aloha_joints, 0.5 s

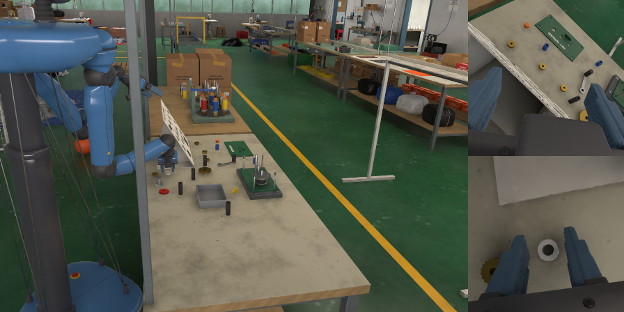R joints 9 -9 111 27 -81 127, 460 -177 829, 39 38 -83, 70 -71 0, 40. L joints -23 21 129 0 -93 17, 581 5 1158, 77 -33 -54, -22 -94 25, 94. Torso joints 686. Base. Camera -861 -1417 1621, 78 50 -37, 55 -83 3
[-0.399, 0.364, 2.250, -0.001, -1.616, 0.304, 1.00, 0.160, -0.164, 1.942, 0.464, -1.421, 2.217, 0.42, 0.686, 0.000, 0.000, 0.000]

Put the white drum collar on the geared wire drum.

[-0.399, 0.364, 2.250, -0.001, -1.616, 0.304, 1.00, 0.159, -0.165, 1.918, 0.463, -1.397, 2.214, 0.00, 0.686, 0.000, 0.000, 0.000]
